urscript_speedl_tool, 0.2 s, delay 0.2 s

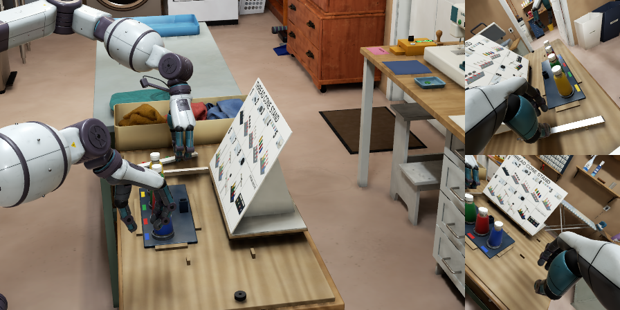R -211 790 1402, 0 100 0, 93 0 36, 33, tips 21 31 153, 33 84 154, 9 85 154. L -173 872 1962, -7 100 3, -37 -6 93, 26, tips 22 -35 153, 34 -81 154, 9 -81 154. Base. Camera 971, -1 41 91, 100 2 0

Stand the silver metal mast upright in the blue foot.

speedl(in_tool([0.000, 0.000, 0.000, 0.00, 0.00, 0.00]), a=5) # right
rq_move(185) # right
set_thumb([0.000, 0.000, 0.000]) # right
set_index([0.000, 0.000, 0.000]) # right
set_middle([0.000, 0.000, 0.000]) # right
speedl(in_tool([-0.027, 0.018, 0.056, 0.06, 0.05, 0.32]), a=5) # left
rq_move(195) # left
set_thumb([0.000, 0.000, 0.000]) # left
set_index([0.000, 0.000, 0.000]) # left
set_middle([0.000, 0.000, 0.000]) # left
set_base([0.000, 0.000, 0.00])
